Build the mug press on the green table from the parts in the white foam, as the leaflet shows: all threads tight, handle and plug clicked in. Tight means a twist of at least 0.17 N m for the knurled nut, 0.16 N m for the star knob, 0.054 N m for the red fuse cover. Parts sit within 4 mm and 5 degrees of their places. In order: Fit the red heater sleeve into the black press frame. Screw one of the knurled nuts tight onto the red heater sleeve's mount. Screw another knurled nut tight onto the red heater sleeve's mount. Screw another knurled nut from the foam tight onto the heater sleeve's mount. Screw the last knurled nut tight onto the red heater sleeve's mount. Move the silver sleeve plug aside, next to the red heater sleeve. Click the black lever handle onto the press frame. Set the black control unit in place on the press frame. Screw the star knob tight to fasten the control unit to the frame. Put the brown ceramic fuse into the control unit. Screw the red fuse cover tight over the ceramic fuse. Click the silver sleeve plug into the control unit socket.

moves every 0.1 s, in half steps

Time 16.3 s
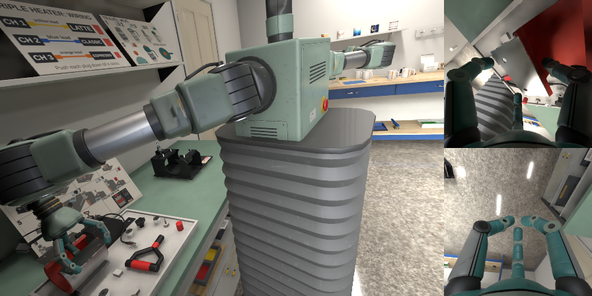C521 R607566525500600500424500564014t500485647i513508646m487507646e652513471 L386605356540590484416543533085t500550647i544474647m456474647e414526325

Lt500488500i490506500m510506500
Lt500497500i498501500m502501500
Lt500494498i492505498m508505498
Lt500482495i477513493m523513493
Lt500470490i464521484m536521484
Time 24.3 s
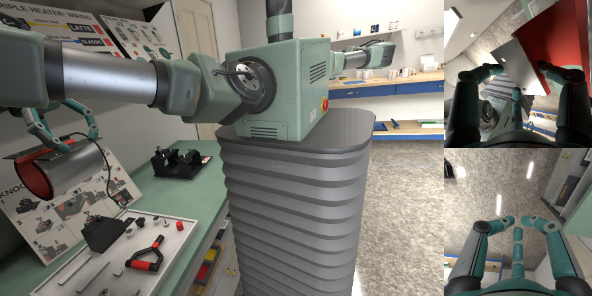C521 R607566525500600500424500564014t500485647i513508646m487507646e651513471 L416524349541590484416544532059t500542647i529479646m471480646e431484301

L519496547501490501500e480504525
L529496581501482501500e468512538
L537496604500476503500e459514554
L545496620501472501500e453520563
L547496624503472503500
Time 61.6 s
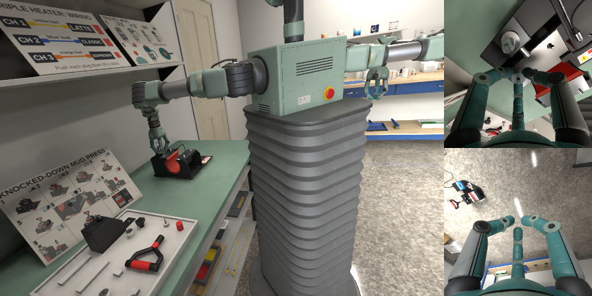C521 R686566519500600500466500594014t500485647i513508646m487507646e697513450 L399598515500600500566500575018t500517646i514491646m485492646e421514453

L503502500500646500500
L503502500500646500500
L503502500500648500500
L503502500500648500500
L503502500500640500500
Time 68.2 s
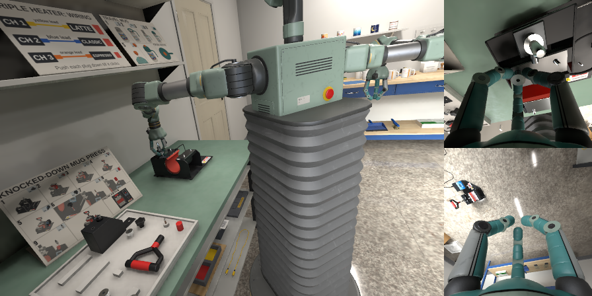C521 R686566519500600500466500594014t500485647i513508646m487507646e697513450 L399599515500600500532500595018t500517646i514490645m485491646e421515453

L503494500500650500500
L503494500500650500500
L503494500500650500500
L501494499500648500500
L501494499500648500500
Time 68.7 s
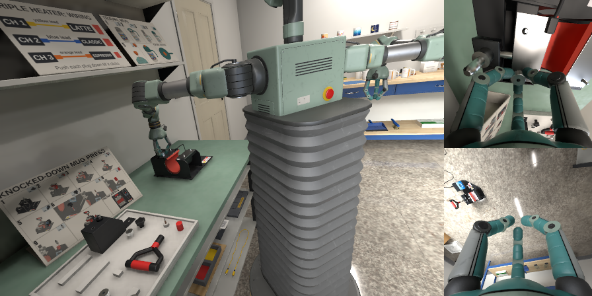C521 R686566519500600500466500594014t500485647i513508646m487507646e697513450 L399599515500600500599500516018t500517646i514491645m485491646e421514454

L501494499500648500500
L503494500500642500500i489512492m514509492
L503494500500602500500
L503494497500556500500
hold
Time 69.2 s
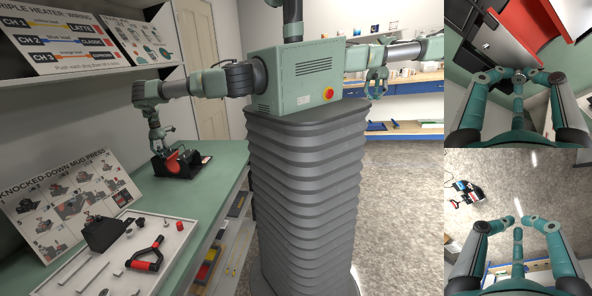C521 R686566519500600500466500594014t500485647i513508646m487507646e697513450 L399599516500600500577500436018t500518646i514492645m485492646e421513454

hold
Lt500491496i495508496m509506495
hold
Lt500495498i497504498m505503498
L501494499500498500500t500499500i499500500m501500500
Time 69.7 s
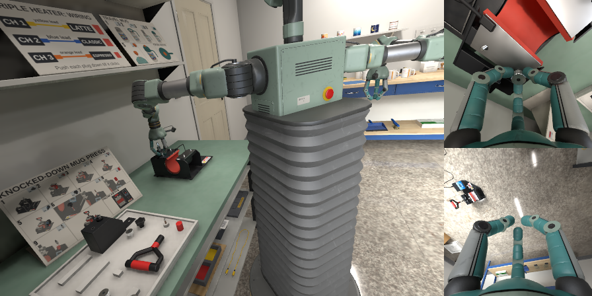C521 R686566519500600500466500594014t500485647i513508646m487507646e697513449 L399599515500600500575500434019t500518646i515492645m485491646e421513454

L501494499500470500500t500501500i500499500m499500500
L501494499500424500500t500503500i502499500m498499500
L501496499500382500500t500504499i503499499m497499499
L503498497500360500500m497499499
L503498497500352500500i502499500e500500506
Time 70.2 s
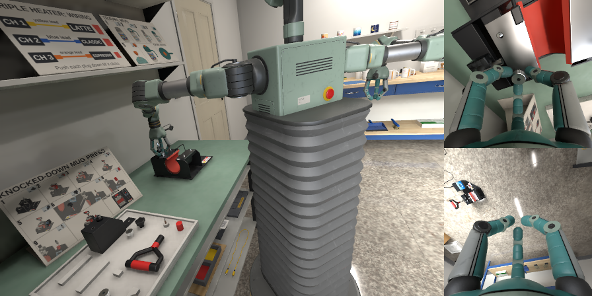C521 R686566519500600500466500594014t500485647i513508646m487507646e697513450 L399599516500600500599500484026t500522646i518490645m482490646e421514454

L500498497500350500500t500501500i502498501m498499500
L493498496500348500500i502494501m499500500
L493500496501348499500i503494501
L497500497501348499500t500501501
L500498497500348500500
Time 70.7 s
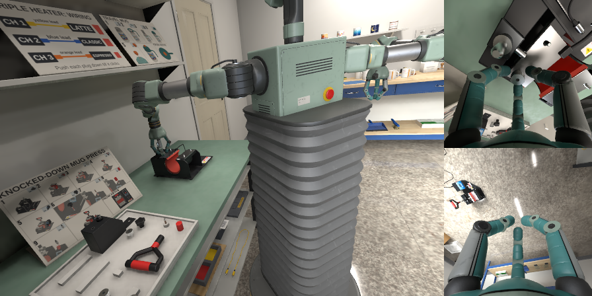C521 R686566519500600500466500594014t500485647i513508646m487507646e697513450 L399599516500600500560500580031t500524646i521488646m480488646e421514453

L501496496500348500500t500501501i501499501m499499501
L503496497500350500500t500501500
L503496497500350500500
L501498499500350500500
L500498497500348500500
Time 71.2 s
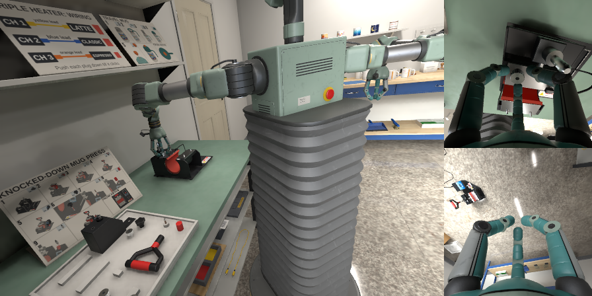C521 R687566519500600500466500594014t500485647i513508646m487507646e697513450 L400598516501600500456500590033t500524646i522487647m479487647e421516453

L491500495500348500500
L477500490500344500500e501504496
L487502496501346496500t500503501e503504503
L497500500500348497500t500501500e503502503
L504496498501348499500
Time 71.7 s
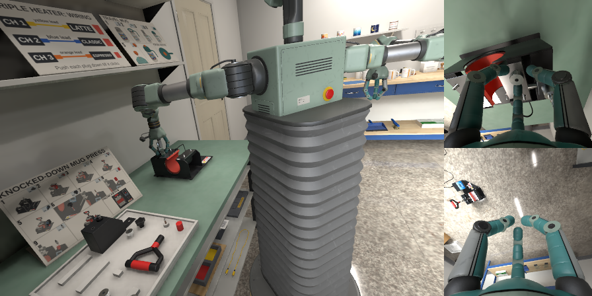C521 R686566519500600500466500594014t500485647i513508646m487507646e697513450 L398599515500600500400500501034t500525647i522487647m479487647e421517452

L507496498500348500500
L506496497500348500500
L501496499500350500500
L500498497500350500500
L497498497500350500500
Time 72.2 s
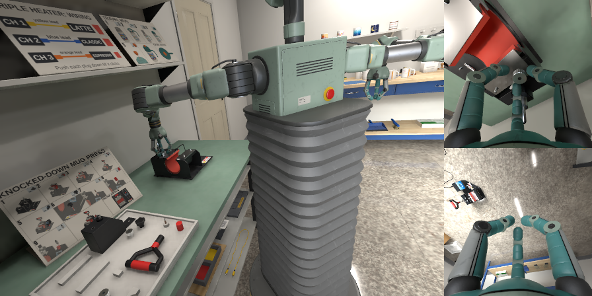C521 R687566519500600500466500594014t500485647i513508646m487507646e697513450 L401599516500600500453500412033t500526647i522487647m482484646e421519452

L491500495500346500500m496502500
L491498498501372499500m494501500
L497500497501420499500m498500500
hold
L503496497
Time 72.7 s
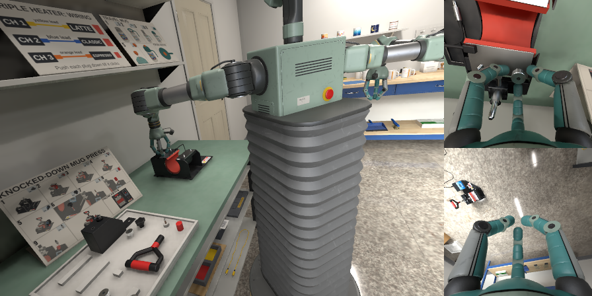C521 R686566519500600500466500594014t500485647i513508646m487507646e697513450 L399599516500600500529500404035t500526647i522487647m478487646e420520451

hold
hold
L500498497500502500500t500496500i496502500m503502500
L499498499500512500500t500488500i489506500m510506500
L500498497500552500500m510506500
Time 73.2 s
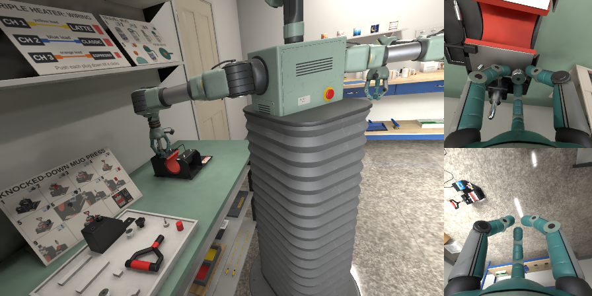C521 R686566519500600500466500594014t500485647i513508646m487507646e697513450 L399599515500600500528500404028t500522647i519489647m481489647e420520451

L501498499500596500500t500498500i497502499m503502499
L501498499500630500500t500496496i494504495m506504495e502484510
L500498500500644500500t500490494i488509491m513507491
L500496497500648500500t500487493i485510490m516508490
L500496497500648500500i487510492m515507492
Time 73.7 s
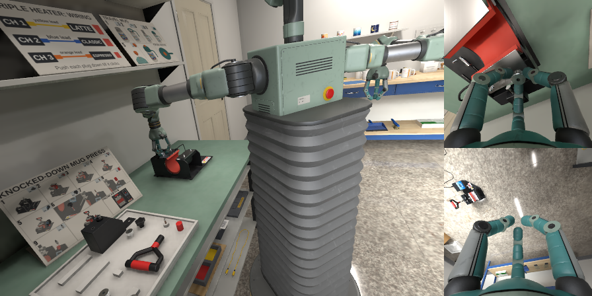C521 R686566519500600500466500594014t500485647i513508646m487507646e697513450 L399599515500600501446501416018t500518646i513490645m485492645e420518451

L500496500499650501500i488511492
L500494500499650501500i488511492
L500494500500650500500i487511492
L500494500500650500500
L500494500501650501500
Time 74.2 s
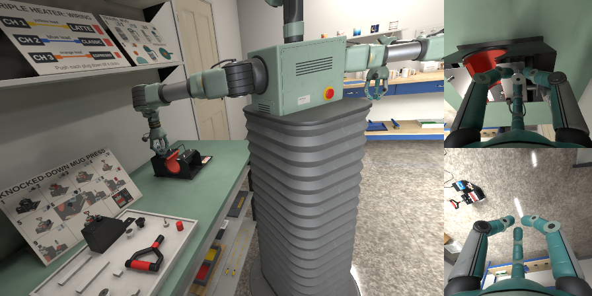C521 R686566519500600500466500594014t500485647i513508646m487507646e697513450 L399599515500600500400500508018t500517645i514491646m486491645e421517453

L500494500501648501500
L500494500500648500500
L500494500500648500500
L500494500500650500500i487512491m513509492
L502494504503652500500i489511492
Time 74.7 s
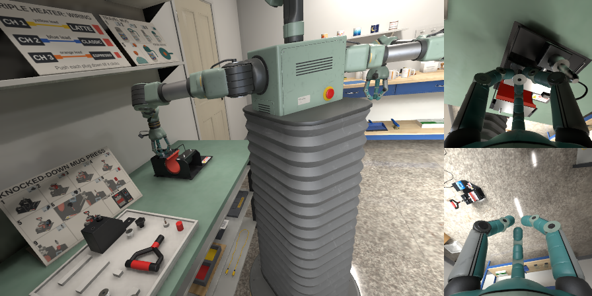C521 R686566519500600500466500594014t500485647i513508646m487507646e697513450 L399599515500600501460499591018t500518646i513491645m484492645e421516452

L501496501500652500500
L501494501500650500500
L501494501500650500500
L503494500500650500500i489513491
L503494500500650500500
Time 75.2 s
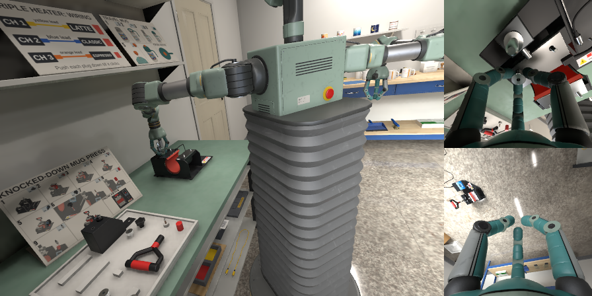C521 R686566519500600500466500594014t500485647i513508646m487507646e697513450 L399599515500600500563500578018t500517646i513491645m485491645e421515453

L503494500500650500500
L503494500500648500500
L503494500500648500500
L503494500500650500500
L504494501500642500500
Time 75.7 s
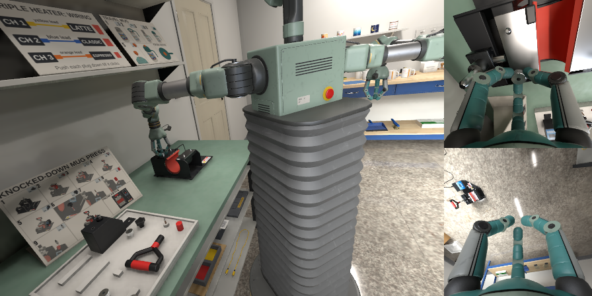C521 R686566519500600500466500594014t500485647i513508646m487507646e697513450 L399599515500600500598500481018t500518646i514492645m486492645e421514454

L503494500500602500500
hold
Li489512493m513507493
L503494497500506500500
hold
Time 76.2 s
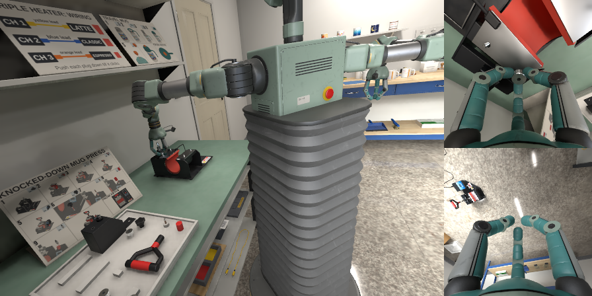C521 R686566519500600500466500594014t500485647i513508646m487507646e697513449 L399599515500600500580500440018t500518646i514492645m486492645e421513454

hold
Lt500489495i491511494m510507495
L504494498500498500500t500495498i495505497m505503498
Lt500499500i499500500m501500500
L504494498500472500500t500501500i501499500m499499500e502494507
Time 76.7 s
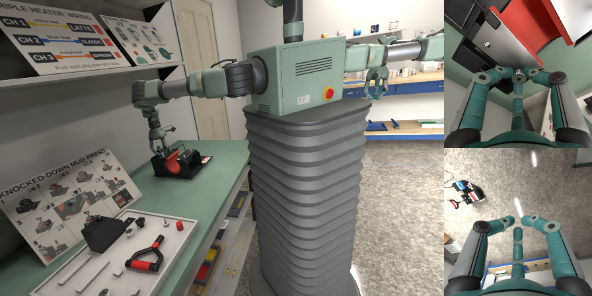C521 R686566519500600500466500594014t500485647i513508646m487507646e697513449 L399599515500600500581500441020t500519646i515491646m484491646e421513454

L503496497500428500500t500503500i503499500m498499500
L501496499500388500500t500504499i504499499m497499499
L500496497500366500500i503499500
L500498497500358500500i502499500
L500498497500356500500
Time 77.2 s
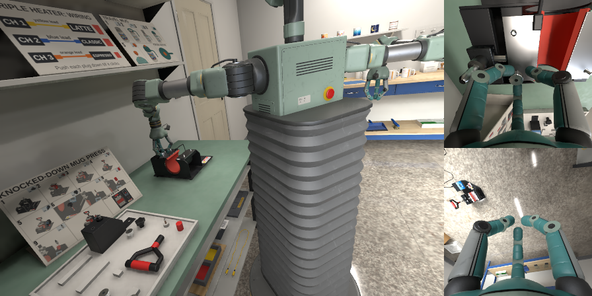C521 R687566519500600500466500594014t500485647i513508646m487507646e697513450 L400599516500600500598500520027t500523645i518494645m481488646e421513454

L493498496500356500500
L496500496501356499500i501495501
L497500497500356500500t500501501i502497501m499500501
L500498497500356500500m498499501
L503496497500356500500t500501501i502499500
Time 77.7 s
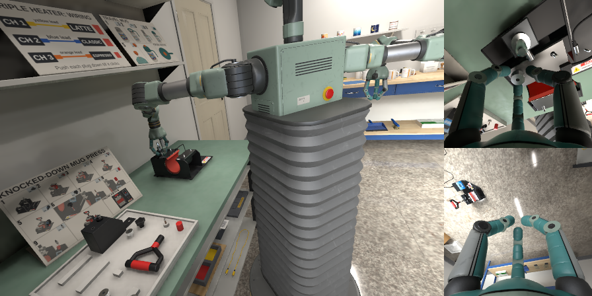C521 R686566519500600500466500594014t500485647i513508646m487507646e697513450 L399599516500600500532500595031t500524646i520488647m480488646e421515453

L503496497500356500500e501500501
L503498497500356500500t500501500
L500498497500356500500i501500500
L499498499500356500500
L497498497500356500500
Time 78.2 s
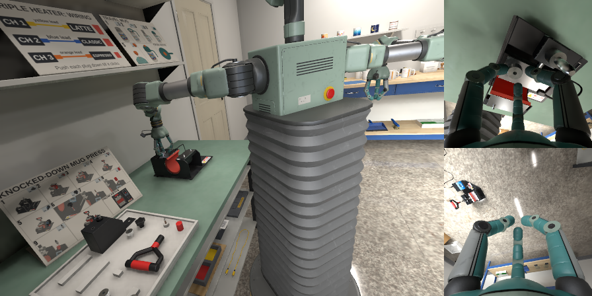C521 R687566519500600500466500594014t500485647i513508646m487507646e697513449 L403598517500600499436500577032t500521646i524487647m479488646e421515454

L481498491500352500500
L477500493503350497500t500506501
L493504496501354496500
L500500497501354499500t500500501
L506494497500356500500t500499500
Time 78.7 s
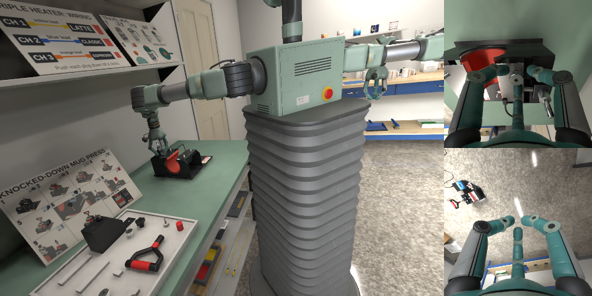C521 R685566519500600500466500594014t500485647i513508646m487507646e697513450 L398599515500600500402500480034t500526647i522488646m479488646e421517452

L507492498500356500500
L504494498500356500500
L501498499500356500500e502502504
L499500499500356500500
L499498499500356500500
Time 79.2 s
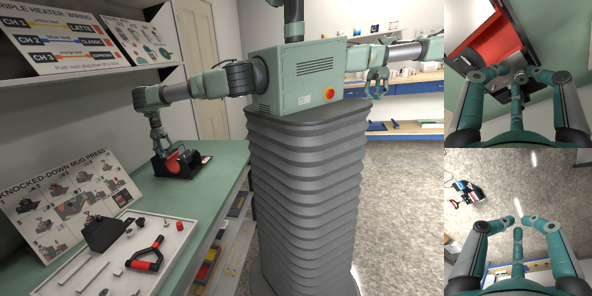C521 R687566519500600500466500594014t500485647i513508646m487507646e697513450 L401599516499600500468500405031t500525646i522488646m485487645e421518452

L490498496500380500500m494501501
L494500497500424497500m495500501
hold
Lm499500500
hold
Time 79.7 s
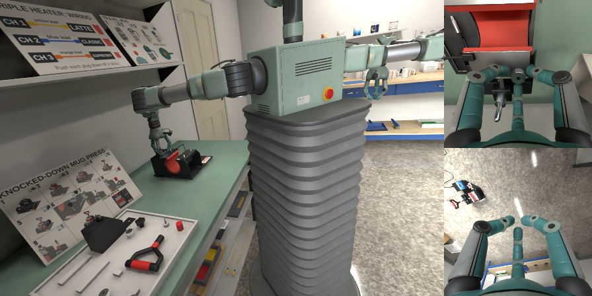C521 R686566519500600500466500594014t500485647i513508646m487507646e697513450 L399599516500600500511500401034t500525646i522488646m478487647e421519451

hold
hold
hold
L500498500500502500500t500492500i493504500m507504500
L501498499500512500500t500488500i490506500m510506500
L500498497500550500500i490506500m510506500
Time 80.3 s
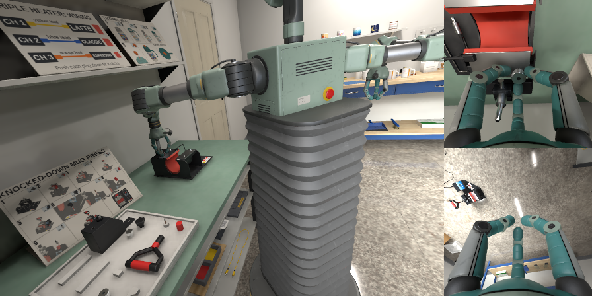C521 R686566519500600500466500594014t500485647i513508646m487507646e697513450 L399599516500600500509500400024t500519647i518490647m482490647e421519452

L500498497500594500500t500498498i497501498m503502498
L499498499501626501500t500492494i490506492m510506492
L500498500501638501500t500485490i481512486m519511486
L500496500500642500500t500482490i479514485m522512485
L500494500500644500500
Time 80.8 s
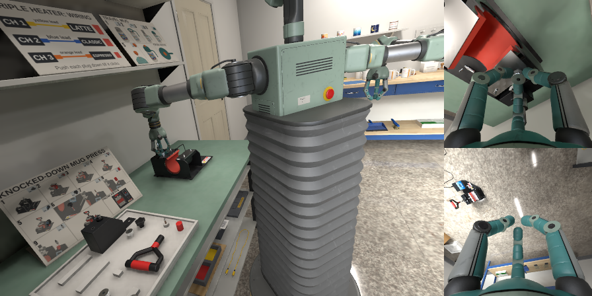C521 R686566519500600500466500594014t500485647i513508646m487507646e697513450 L399599515500600500433500426018t500517645i514491645m485492645e421518451

L500494500500644500500
L500494500500644500500m520512487
L500494500501644501500
L500494500501644501500
L500494500501644501500
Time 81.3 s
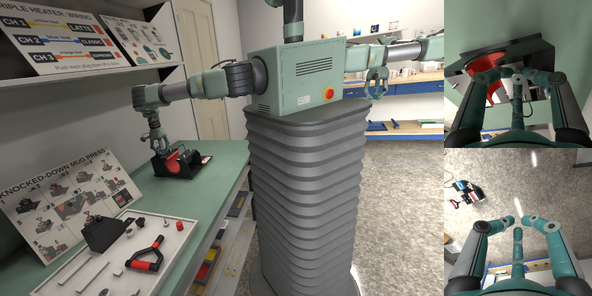C521 R686566519500600500466500594014t500485647i513508646m487507646e697513450 L399599515500600500402500520018t500517645i515491645m486491645e421517452

L500494500500644500500
L500494500500644500500
L500494500500644500500
L501494501500644500500
L503494506500648500500i484513489m524510486
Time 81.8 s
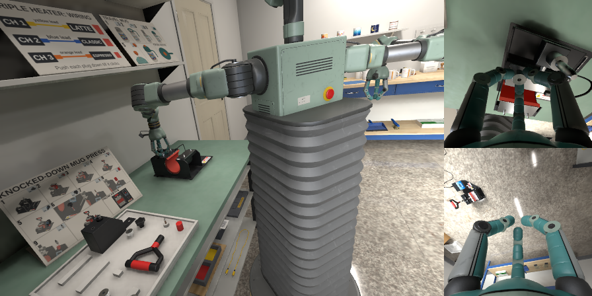C521 R686566519500600500466500594014t500485647i513508646m487507646e697513450 L399599515500600501468499595017t500517646i513491645m484493645e421516452

L503494503497646500500
L504494501500646500500i482514487e502488510
L504494498500644500500
L504494498500644500500
L504494498500644500500
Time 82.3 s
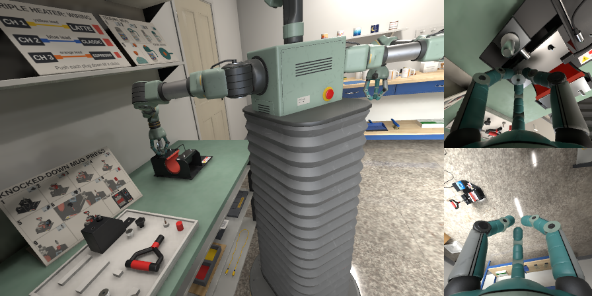C521 R686566519500600500466500594014t500485647i513508646m487507646e697513450 L399599516500600500566500575017t500517645i513490645m483493645e421514454

L503494497500646500500i483516487m524510485
L503494497500646500500i485517488m525508486
L501494496500646500500i487519488m528505484
L501494499500644500500i488521488m527501486
L500494500500638500500i490525488m527497487
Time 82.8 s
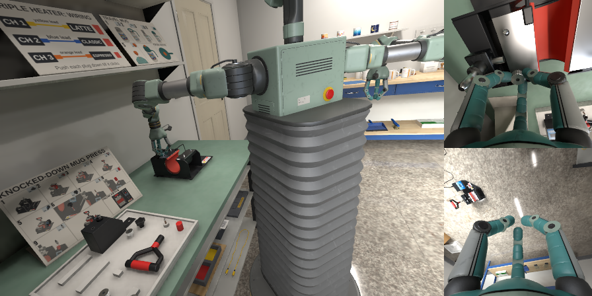C521 R686566519500600500466500594014t500485647i513508646m487507646e697513449 L399599515500600500598500480017t500516645i508485644m483501644e421513454

L500494500500600500500i491527487m527495487
Lt499484492i493529487m528493488
Lt499484491i493532486m524489490
Lt499484491m524487490
L504492504
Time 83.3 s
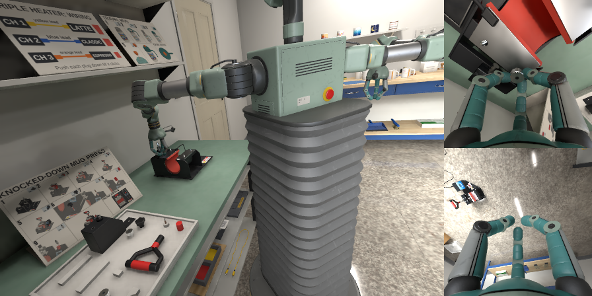C521 R686566519500600500466500594014t500485647i513508646m487507646e697513450 L398599515500600500581500441015t500517645i509485644m488498643e421513454

Lt499482490m521492490
Lt499490496i493514494m510499496
Lt500499500i499500500m500502500
Lt500501500i501499500m499501500
Lt500502500i503499500m498500500
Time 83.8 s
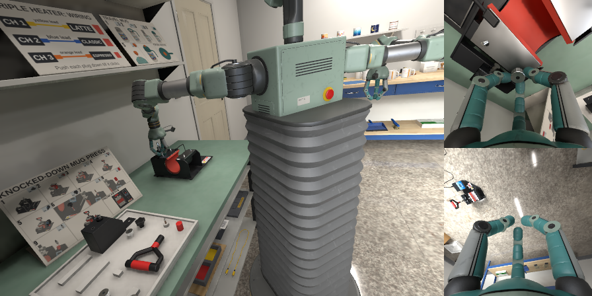C521 R686566519500600500466500594014t500485647i513508646m487507646e697513450 L399599515500600499580500440020t500519646i509484644m485496644e421513454

Lt500503499i505499500m499499499
Lt500503499m500499499
hold
Lt500501500m502499499
L501490499t500499500m503499498
L501474499
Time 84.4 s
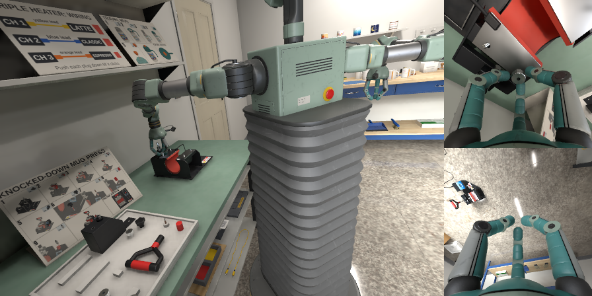C521 R686566519500600500466500594014t500485647i513508646m487507646e697513450 L399599515500600500580500440026t500522645i513483644m481495644e421513454

L501462499m504499498
L501454499
L501462496t500501501i503501501m499498501
Lt500502501i505503502m496496503
Lt500503501i507504502m495495503
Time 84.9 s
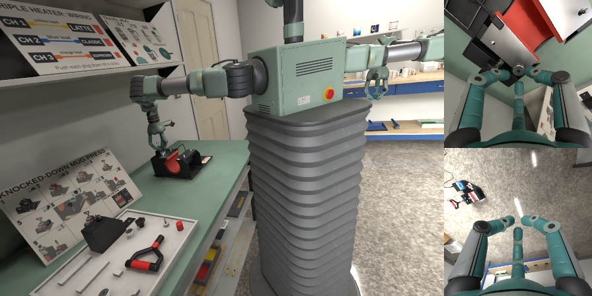C521 R687566519500600500466500594014t500485647i513508646m487507646e697513450 L399591516500600500580500440026t500522646i515484645m483493644e421509453

L500496497m496496503
Li504502501m497497502
Lm498498501
L501496496501498501500
L499490483501486501500i501500500
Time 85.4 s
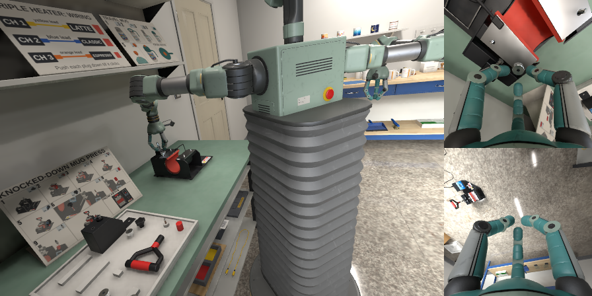C521 R686566519500600500466500594014t500485647i513508646m487507646e697513450 L399591515500600500581500441033t500524646i521487647m479488647e421509452

L498484466500468500500
L497490441500438500500
L495500417500412500500
L494510400501394499500
L494514394501386499500e487506404
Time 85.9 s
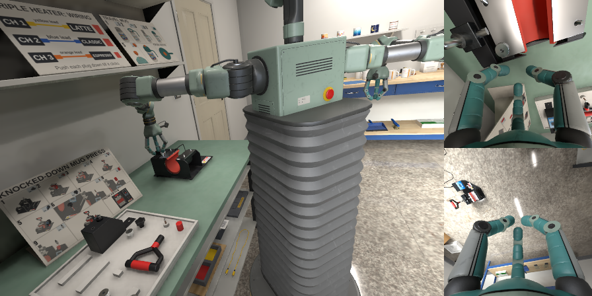C521 R686566519500600500466500594014t500485647i513508646m487507646e697513450 L398591501500600500600500491033t500524646i521487647m478488647e418508439

L494514394501384499500
L496514394500384500500
L496514394500386500500
L496514394500386500500
L495514395500384500500
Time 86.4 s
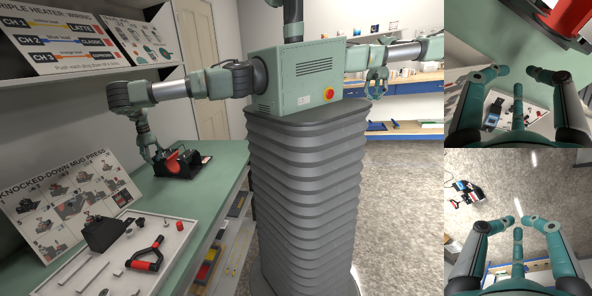C521 R686566519500600500466500594014t500485647i513508646m487507646e697513450 L397595479500600500573500568033t500524646i521487647m478488647e417511418

L495514395500384500500
L496514394500384500500
L496514394500386500500
L495514393500386500500
L495514395501384499500
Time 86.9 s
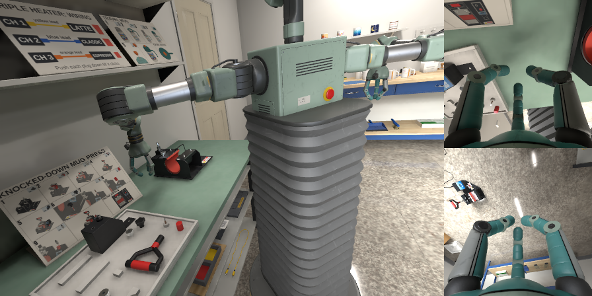C521 R686566519500600500466500594014t500485647i513508646m487507646e697513450 L396598457500600500498500600033t500524646i521487647m478488647e421514398

L495514395501384499500
L495514395500384500500e537514420
L496514394499386499500e540516420
L496514394499386499500e542520424
L496514394500386500500e543520429
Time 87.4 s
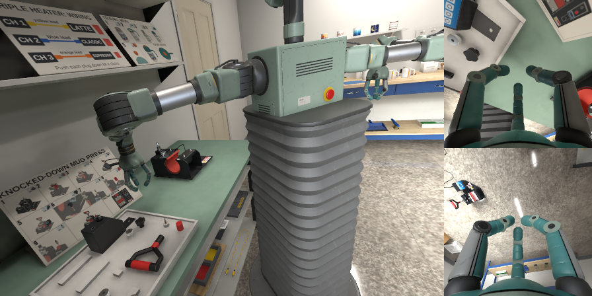C521 R686566519500600500466500594014t500485647i513508646m487507646e697513450 L394601435500600500424500565033t500524646i521487647m478488647e428516381

L495514395500384500500e545522433
L495514395500384500500e548522435
L495514395500386500500e547520440
L496514394500386500500e550524442
L496516394500386500500e553530445
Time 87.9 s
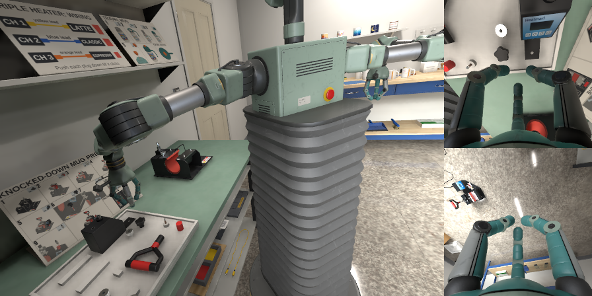C521 R686566519500600500466500594014t500485647i513508646m487507646e697513450 L393605413500600500401500486033t500524646i521487647m478488647e438521367

L495514395500384500500e549528452
L495516398500390500500e543528461
L498526422500414500500e536532473
L499532450500444500500
L499526477
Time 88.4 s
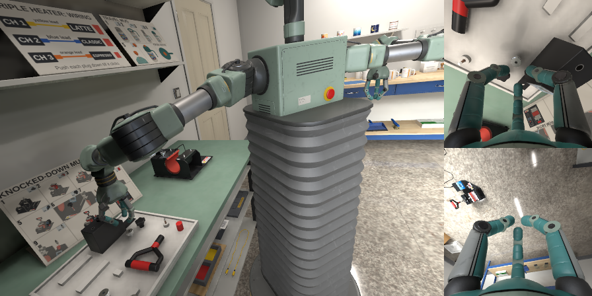C521 R686566519500600500466500594014t500485647i513508646m487507646e697513450 L392610396500600501429501430033t500524646i521487647m478488647e447527359

L500514492
hold
hold
hold
L504516501
L507534504
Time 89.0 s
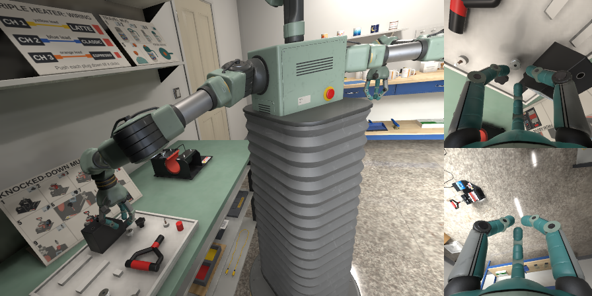C521 R686566519500600500466500594014t500485647i513508646m487507646e697513450 L392612395500600500430500428033t500524646i521487647m478488647e447529359

L509546505
L507548504
L504546504
L503540503
L501526501
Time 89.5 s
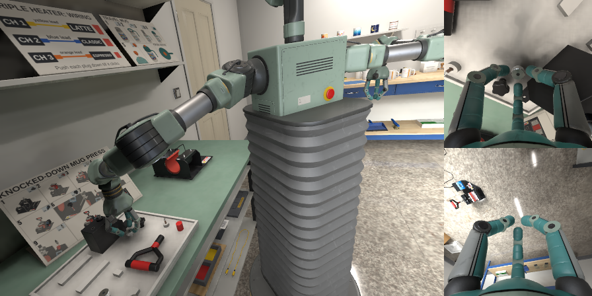C521 R686566519500600500466500594014t500485647i513508646m487507646e697513450 L393622396500600500430500428033t500524646i521487647m478488647e446533361

L501512499
hold
hold
hold
Lt500497501i496502500m504502500
Lt500489501i490506500m511506500
